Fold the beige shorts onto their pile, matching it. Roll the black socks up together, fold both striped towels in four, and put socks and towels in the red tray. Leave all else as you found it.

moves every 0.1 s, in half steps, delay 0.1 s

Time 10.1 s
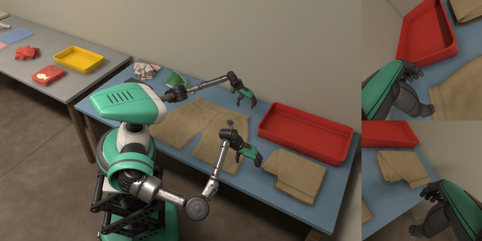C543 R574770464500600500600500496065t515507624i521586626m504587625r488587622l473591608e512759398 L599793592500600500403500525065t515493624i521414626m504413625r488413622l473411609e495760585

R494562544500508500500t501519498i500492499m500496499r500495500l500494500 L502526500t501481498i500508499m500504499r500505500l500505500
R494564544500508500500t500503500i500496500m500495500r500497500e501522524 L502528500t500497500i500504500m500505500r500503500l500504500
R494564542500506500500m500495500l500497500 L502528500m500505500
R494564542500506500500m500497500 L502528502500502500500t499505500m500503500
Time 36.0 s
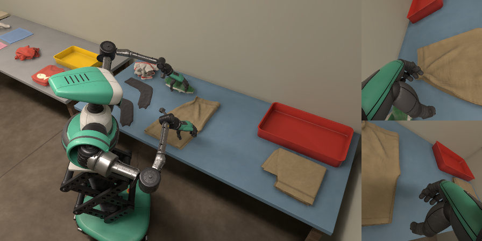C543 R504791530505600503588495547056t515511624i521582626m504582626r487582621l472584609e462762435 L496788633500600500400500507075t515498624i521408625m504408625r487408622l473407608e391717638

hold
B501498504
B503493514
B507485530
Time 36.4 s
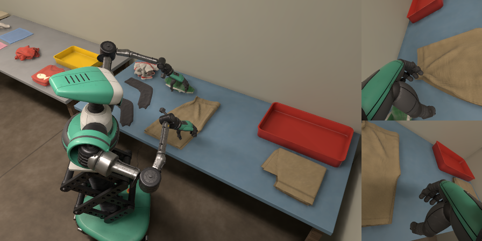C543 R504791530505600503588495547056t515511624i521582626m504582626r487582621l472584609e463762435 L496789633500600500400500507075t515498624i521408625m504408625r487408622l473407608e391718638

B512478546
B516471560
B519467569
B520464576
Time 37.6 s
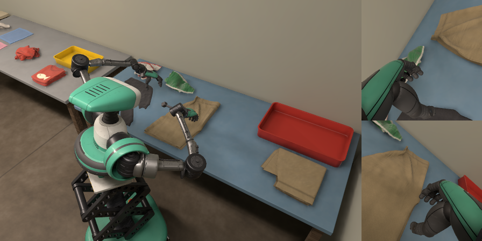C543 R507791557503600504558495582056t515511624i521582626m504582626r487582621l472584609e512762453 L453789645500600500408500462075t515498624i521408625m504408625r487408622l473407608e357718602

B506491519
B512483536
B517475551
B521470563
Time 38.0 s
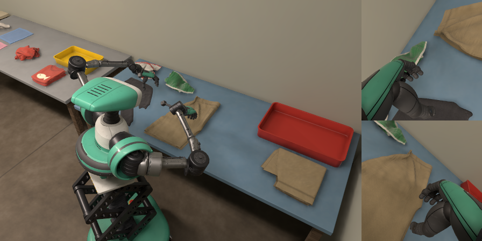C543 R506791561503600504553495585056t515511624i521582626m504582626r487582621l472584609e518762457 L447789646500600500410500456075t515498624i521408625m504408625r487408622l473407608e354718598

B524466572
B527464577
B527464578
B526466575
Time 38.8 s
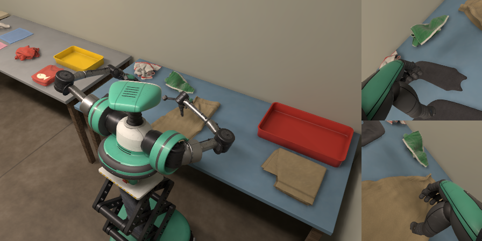C543 R502791584500600505517495598056t515511624i521582626m504582626r487582621l472584609e550762493 L415789640500600500433500426075t515498624i521408625m504408625r487408622l473407608e346718561

B504494513
hold
hold
hold
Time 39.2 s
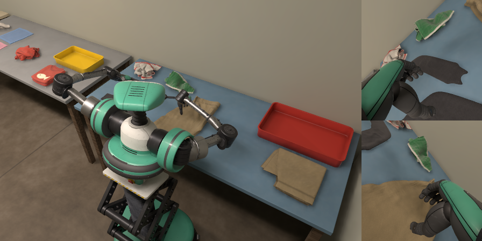C543 R500791587500600505512495599056t515511624i521582626m504582626r487582621l472584609e553762498 L411789639500600500437500422075t515498624i521408625m504408625r487408622l473407608e345718556

hold
hold
R500498500 L500498500
Re501504504 Le502502498
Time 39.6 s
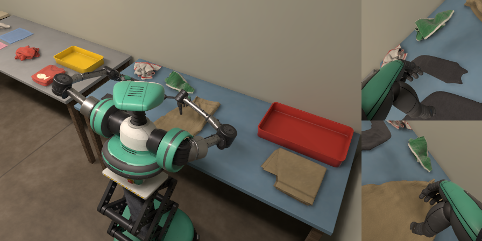C543 R500791587500600505512495599056t515511624i521582626m504582626r487582621l472584609e553762498 L410789639500600500437500422075t515498624i521408625m504408625r487408622l473407608e345718556

R498496500e503510507 L498496500e501506496
Re506518511 Le503510493
R502496500e507522515 Le504514491
Re507526517 L502496500e506518489
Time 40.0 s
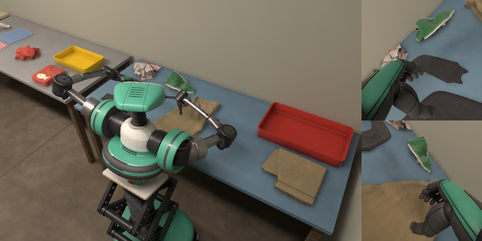C543 R499791587500600505512495599056t515511624i521582626m504582626r487582621l472584609e554764499 L410788639500600500437500422075t515498624i521408625m504408625r487408622l473407608e346719555

Re508530521 Le506524487
Re509532525 Le506528487
R500496500e509534527 Le508532486
Re508532529 L498496502e508534486
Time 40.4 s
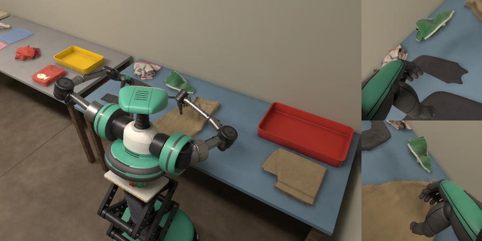C543 R500791587500600505512495599056t515511624i521582626m504582626r487582621l472584609e556770503 L410788638500600500437500423075t515498624i521408625m504408625r487408622l473407608e347723553

R500496500e507532527 Le508536488
Re505532528 L500498500e508536490
Re505530526 Le506534491
R500500500e503526524 L500500500e507530495
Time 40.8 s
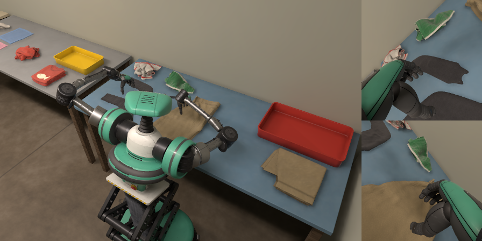C543 R500791587500600505512495599056t515511624i521582626m504582626r487582621l472584609e557777509 L410788639500600500437500423075t515498624i521408625m504408625r487408622l473407608e349730551

Re503520518 Le505524495
R500502500e503516514 L500502502e506518497
Re501510508 Le504512499
hold
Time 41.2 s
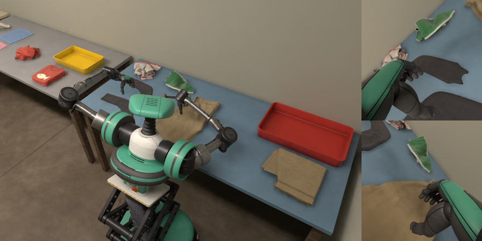C543 R500791587500600505512495599056t515511624i521582626m504582626r487582621l472584609e558781513 L410788639500600500437500423075t515498624i521408625m504408625r487408622l473407608e350735550

hold
hold
R500502500
L500502500
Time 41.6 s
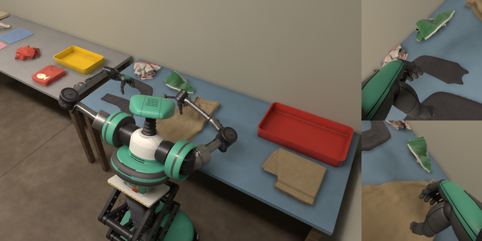C543 R499791587500600505512495599056t515511624i521582626m504582626r487582621l472584609e558781513 L410788639500600500437500423075t515498624i521408625m504408625r487408622l473407608e350736550

hold
Le493516503
Le483536507
Le478552512
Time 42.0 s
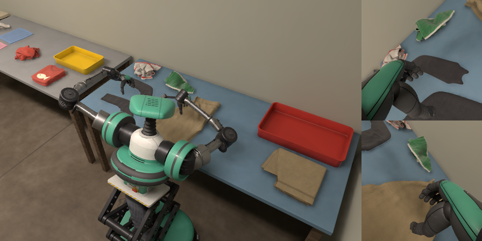C543 R500791587500600505512495599056t515511624i521582626m504582626r487582621l472584609e558781513 L410789639500600500437500423075t515498624i521408625m504408625r487408622l473407608e350737550

L502500500e478554514
Le483554516
Le487552517
Le489552516
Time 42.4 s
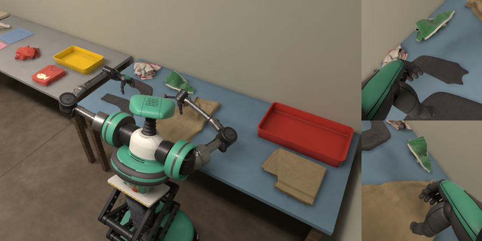C543 R500791587500600505512495599056t515511624i521582626m504582626r487582621l472584609e558781513 L410788639500600500437500422075t515498624i521408625m504408625r487408622l473407608e346747552

L502500500t500499500i500501500m500501500l500501500e491548516
R515500505500502500500 L530500496t500494500i500506500m500505500r500506500l500505501e501536528
R537500515498504502500 L574500492498502498500i500505500r500509500l500506501e515528548
R556502526499504504500 L606502490496504499500t500495500i500505500m500505500r500504500l499502500
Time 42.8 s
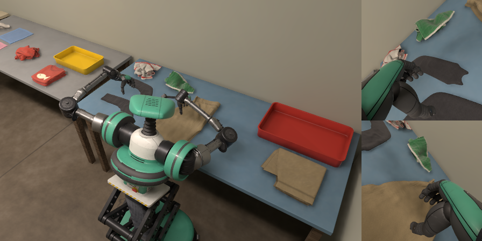C543 R500791587501600505512495599056t515511624i521582626m504582626r487582621l472584609e558781513 L412788639500600500437500422072t515497624i521410625m504410625r487410622l473412609e344756556

R562502529499506506500 L616504490496504499500t500495500i500505500m500505500r500504500l499499499
R560502529499506504500 L612500491497504496500t500499500i500501500m500501500l499498498
R556500526499506504500 L606500490t500488500i500506500m500503500l499498498
R553500524501506504500 L604502492497502496500t500498500i500502500l499496498
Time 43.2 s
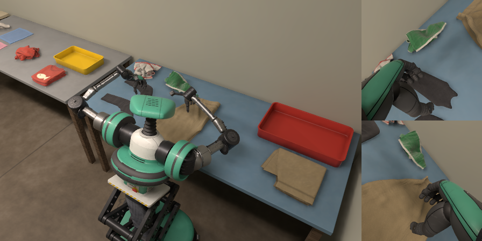C543 R512791593497600504516496599056t515511624i521582626m504582626r487582621l472584609e560783510 L433789637501600497435499424060t515491624i521416625m504416625r487417622l473416611e352767572

R555502524501506504500 L604502492497502496500t500490499i500506500m500504500l500499499e588570577
R553504524499506504500 L602502493498504498500t499503500i500499500m500501500e588550565
R552502525499506504500 L597502494498504498500i500499500
R548502526 L595504494498504498500t500505500
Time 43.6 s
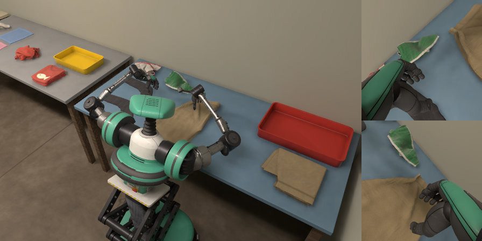C543 R522791598494600504520497598056t515511624i521582626m504582626r487582621l472584609e561783508 L453789635503600495434499425049t515483624i521420625m504419625r487417622l473415609e368781588

R548500528501506504500 L591504497497504496500
R546502526501506504500 L589504497497504496500
R545504524499506504500 L585504498
R541504525499506504500 L581504499498502498500
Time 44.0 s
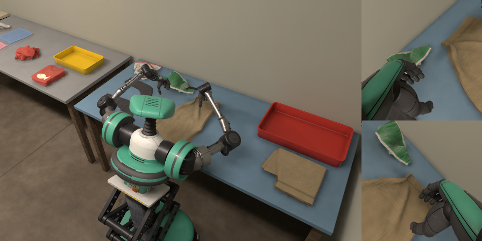C543 R532792603492600503524499597056t515511624i521582626m504582626r487582621l472584609e561783508 L472790635505600493432498427055t515488624i521419625m504418625r487417622l473415609e385786596

R541504525 L580506501497502496500
R537504525500506502500 L576506504497504496500
R537502525501506504500 L574506504497504496500
R535502524501506504500e496488509 L570506505
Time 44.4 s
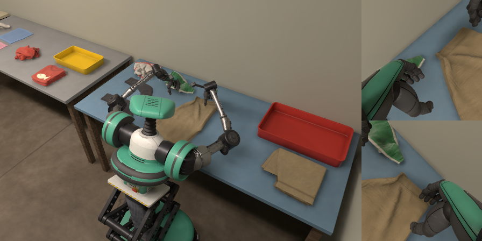C543 R540793608489599503527500596056t515511624i521582626m504582626r487582621l472584609e560782509 L488791635506599490431497428055t515488624i521419625m504418625r487417622l473415609e400787599

R535504524499506504500 L568506503497502496500
R531504525499506504500 L566506506
R530506527499506504500 L563506508497502496500
R528504527500506502500 L561508509499504496500
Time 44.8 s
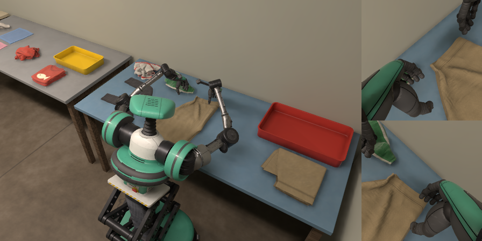C543 R547794613486599502531502595056t515511624i521582626m504582626r487582621l472584609e559780512 L502793636507599488429496429055t515488624i521419625m504418625r487417622l473415609e412787600

R526504528500506502500 L557508510497504496500
R523506526500506502500 L553508510
R521506526501504504500 L551508513498502498500
R521508526 L549512513
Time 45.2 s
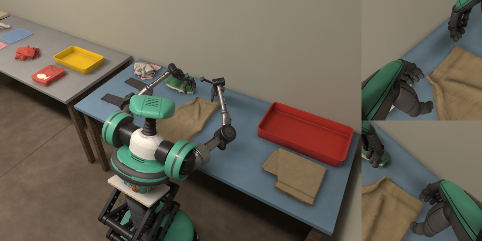C543 R552795619484599503535503594056t515511624i521582626m504582626r487582621l472584609e556778516 L514794638509599485428496431055t515488624i521418625m504418625r487417622l473415609e423785599

R519512527500502502500 L548512515
R517518527 L543518514
R517522525 L541522515502500498500
R517526523 L539526515
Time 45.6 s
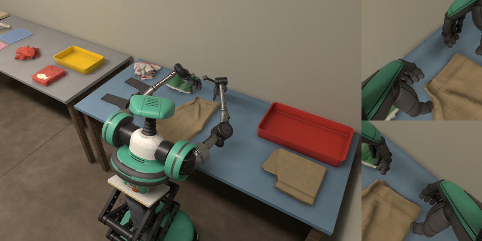C543 R556797624482598503536504593056t515511624i521582626m504582626r487582621l472584609e552777520 L524797641509598484427495432055t515488624i521418625m504418625r487417622l473415609e432783597

R514530522 L537528515
R514532522 L536530516
R514532522500500498500 L532532516e530486488
R511524516 L523524514e521484492
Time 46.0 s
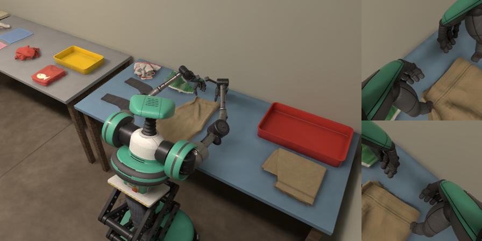C543 R560803629482598503536504593056t515511624i521582626m504582626r487582621l472584609e547776524 L532803644509598484427496432055t515488624i521418625m504418625r487417622l473415609e440782595

hold
hold
hold
hold
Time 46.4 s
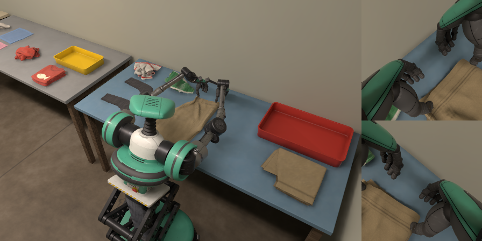C543 R561807631482598502536504593056t515511624i521582626m504582626r487582621l472584609e544776526 L535806646510598484427496432055t515488624i521418625m504418625r487417622l473415609e443780594

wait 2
R500498500 L500498500
hold
L500496500
R498498500
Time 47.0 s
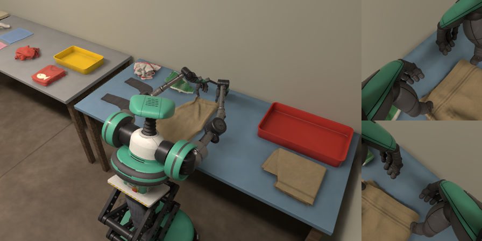C543 R561807631483598503536504593056t515511624i521582626m504582626r487582621l472584609e544775526 L535806646510598485427497432055t515488624i521418625m504418625r487417622l473415609e443780594

hold
hold
R492508491 L497510494
R485520487 L494520489
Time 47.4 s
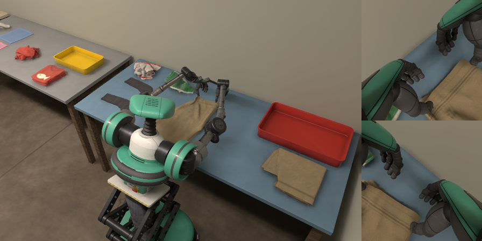C543 R561806631483598503536504593056t515511624i521582626m504582626r487582621l472584609e544775526 L535806646510598485427497432055t515488624i521418625m504418625r487417622l473415609e443780594

R487528484 L494528489
R490526492 L497526493
R495526495 L500526498
R498526498 L500528498
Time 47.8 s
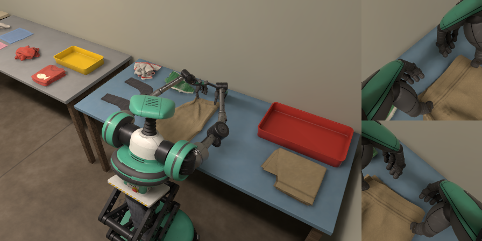C543 R559811629483598503536504593056t515511624i521582626m504582626r487582621l472584609e548781523 L534810644510598485427497432055t515488624i521418625m504418625r487417622l473415609e440784594

R500526498 L500526498
R500524500 L500524498
R500520500 L500520500
R500516500 L500516500
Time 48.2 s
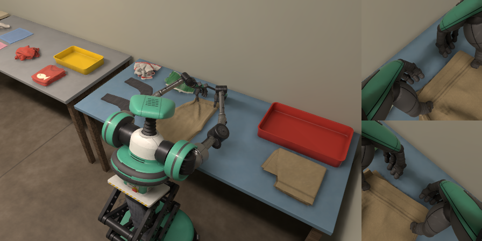C543 R559816629483598503536504593056t515511624i521582626m504582626r487582621l472584609e548784522 L534816644510598485427496432055t515488624i521418625m504418625r487417622l473415609e439786594

R500512498 L500512500
R500510498 L500510498
R500508500
Rm500499500
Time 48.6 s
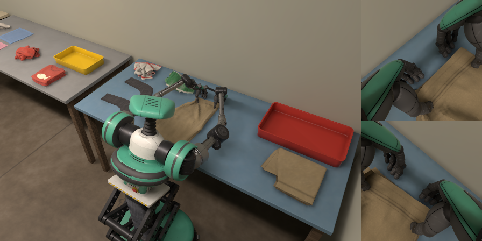C543 R559819629483598503536504593056t515511624i521582626m504583625r487582621l472584609e548785522 L534819644510598485427497432055t515488624i521418625m504418625r487417622l473415609e439788594

hold
Rt500501500
R500506498 L500504500t500501501
hold
hold
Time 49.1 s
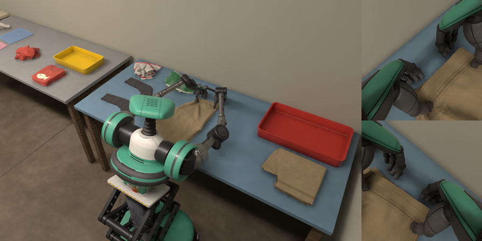C543 R559819629483598503536503593056t515511624i521582626m504582625r487582621l472584609e548785522 L534819644510598485427497432055t515488624i521418625m504418625r487417622l473415609e439788594

R500508498t500505500i500496500m500495500r500495500l500495500 L498506498t500495500i500505500m500505501r500505500l500506500
R499508496 Lt500496500
R497510494t500505500i500495499r500495500l500495500 L495508497t500496500i500505500m500505500r500505500l500506500
R499508494t500505500i500495500m500495501r500495500l500495500 L495508497t500495500i500505500m500505500r500505500l500506500
R499508494i500495500r500495500l500495500 L495508497i500505500m500505500r500505500l500506500
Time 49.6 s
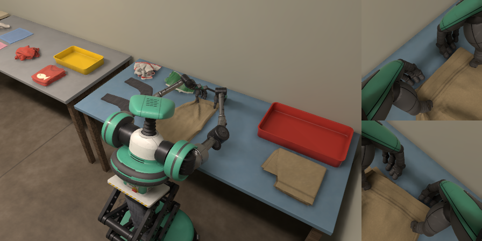C543 R558819629483598503536503593049t515514624i521578626m504579625r487577621l472579609e548786521 L533818644510598485427497432048t515485625i521423625m504422625r487422622l473422609e439788594

R499508494t500504500i500495500m500495500r500495500l500495500 L495508497t500495500i500505500m500505500r500506500l500506500
R499510494t500505500i500494500m500495500r500495500l500495500 L495508497t500495500i500505500m500505500r500506500l500505500
R499510494i500495500m500495500r500495500l500495500 Lt500495500i500505500m500505500r500506500l500505500
R499508494t500505500i500495500m500495500r500495500l500495500e511502492 L498508498t500495500i500505500m500505500r500506500l500505500
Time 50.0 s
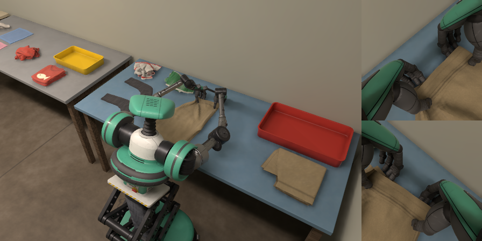C543 R558819627483598503536503593039t515518624i521571625m504574625r487571621l472573609e549786520 L532819643510598485427497432037t515480625i521430625m504428625r487430622l473429609e437789594

R499508494t500505500i500494500m500495500r500495500l500495500e511500492 L497508496t500494500i500505500m500505500r500506500l500505500
R499508496t500505500i500494500m500495500r500495500l500495500 L495508497t500494500i500506500m500505500r500506500l500504500
R499508496t500505500i500494500m500495500r500495500l500495500 L496508499t501493500i500506500m500505500r500506500l500504500
R499508496t500506500i500494500m500495500r500495500l500495500 L496508499t501492500i500506500m500506500r500506499l500504500
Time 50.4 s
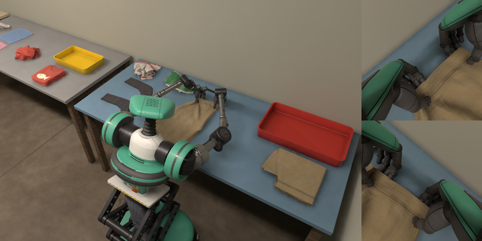C543 R557819626483598503536504593029t515523625i521564626m504569625r487565622l472566609e551786519 L532818642510598485427497432027t514477625i521435626m504433626r487437622l473435609e436790595

R499508494t500506500i500494500m500495500r500494500l500495500 L495508497t501492499i500507499m500506499r500507499l500504500
R499510494t500507500i500493500m500495500r500494500l500495500 L495510497i500508499m499506499r500506500l500504500
R499510494t500507499i500492499m500494499r500494500l500495500 L496510499t500497499i500508499m499506499r500505500l500504500
R499510496t500503500i500491499m500494500r500494499l500495500 L496510499i500502499m500505500r500506500l500504500
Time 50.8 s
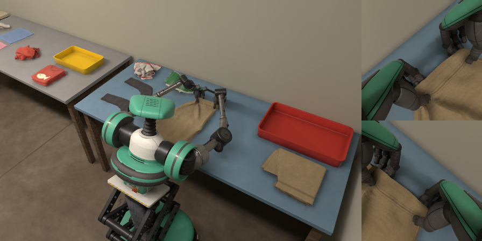C543 R557819625483598503536504593020t515527625i521559627m504564626r487559622l472560609e552787518 L531818641510598485427497432017t515472625i521440626m504439625r487444622l472440609e435790595

R499510496i500491498m500495499r500493499l500494500 L495510497m500505500r500506499l500504500
R499510494i499490498m500495500r500494500l501494500 L493510497m500506500r500506499l500504500
R499510494i499495499m500495500r500495500l501494500 L493510497m500506500l500504500
R501510494m500495500r500495500 L493510497i499500500m500506499l500505500
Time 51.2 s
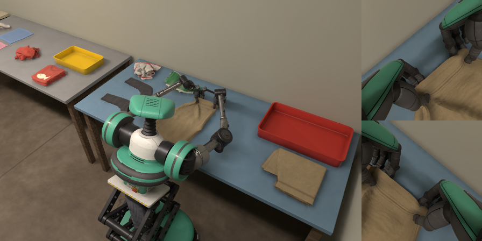C543 R556819625483598503536503593013t515528625i522554627m504558625r487551622l472553609e553787517 L531818641510598485427497432014t515472625i521441625m504444626r487450622l472445609e434791595

R501510494t500501499m500494499 L494510499m500507499l500504500
Rm500493499 L494510501t499496500m500503499r501499500l500501500
Lt501480494i500509497m501506496
Rt500504500i500496499m500499499 Lt503464485i499518493m502511494
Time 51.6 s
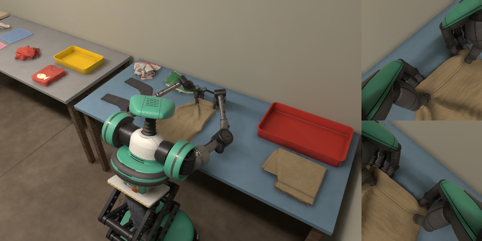C543 R556819624483598503536503593010t515528624i521553626m504553626r487547622l473549609e553788517 L530818640510598485427497432012t516471625i521441625m503448627r487452622l472450609e433791595

Rt501520495i499487495m500495497 Lt505456476i499523489m502514492r500501500
Rt503536486i498479491m501491495 Lt504461478
Rt506545476i496473486m501486492 Li500521490m502514492l500501500
R504510499m501487493 L496510503t504463479i499523490m504513493r500502500l500502500
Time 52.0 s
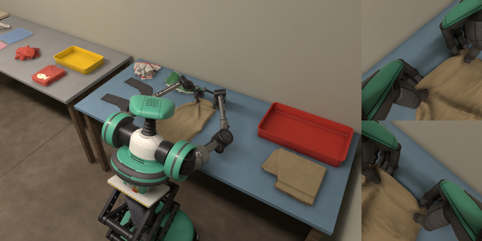C543 R556819624483598503536503593005t515532624i522552626m504552625r487547622l473549609e553788516 L530818640510598485427497432000t517461622i520444624m501449625r488451622l472449609e433791595

Rt506541477i497472485m500488493 Lm504514493
Rt505541477m499487493 Li499524489
Rt505542477i496471485m499486493 Lt503463478m503514493
R504500499 L498502500i497524489
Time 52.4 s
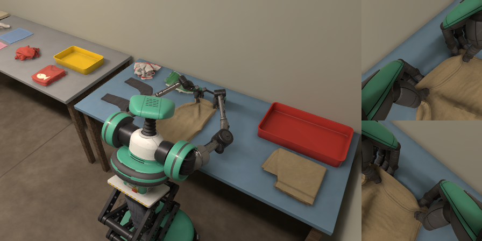C543 R556819624482598503536503593002t516535623i522552626m506551625r487546622l473549609e553788516 L530818640510598485427497432000t519461623i522444625m502450625r488453622l472451609e433791596

R502482498 L498484500m502515492
R501464496500500500500m500486492 L496466499
R501450494 L495452497i498525488
R498448490 L493448495t503462478e497472507
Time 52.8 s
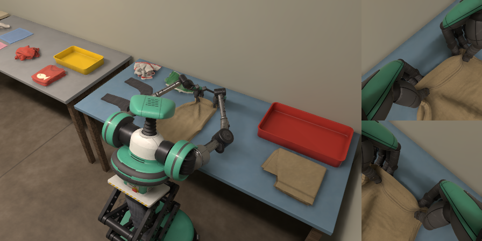C543 R556816624482598503536504593002t516535623i522552626m505551626r487546622l473549609e554787516 L530816640510598485427497432000t519460623i521444626m504450626r488453622l472451609e433790596

R498450490 L493450493
R496452491 L493450493
R496452489 L490452492i499526487
R495452485 L490452490
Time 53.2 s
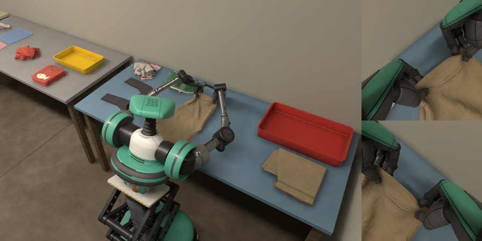C543 R555806622482598503536503593001t516535623i522552626m504550626r487546622l473549609e554783516 L529806638510598485427497432000t518460623i521443626m504450626r488453622l472451609e432786597

R493452483 L490454488
R490452481 L488452488
R490452480 L487454486
R490452478 L487454484
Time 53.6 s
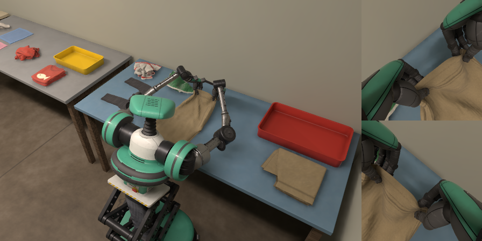C543 R553797619482598503536503593001t516535623i522552626m504550626r487546622l473549609e556780516 L527796636510598485427497432000t518460623i521443626m504450626r488453622l472451609e432782598

R490454478 L486454482
R490462480e509480492 L487462484
L490478492
hold
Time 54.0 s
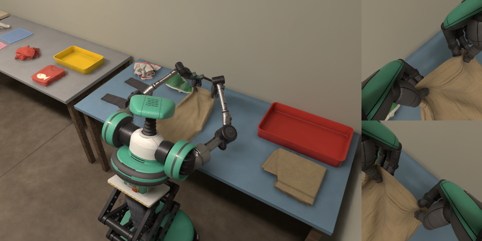C543 R550788615482598503536503593001t516535623i522552626m504550626r487546622l473549609e557777514 L525788632510598485427497432000t518460623i521443626m504450626r488453622l472451609e431780598

hold
hold
R502496498
R499492492 L495494497
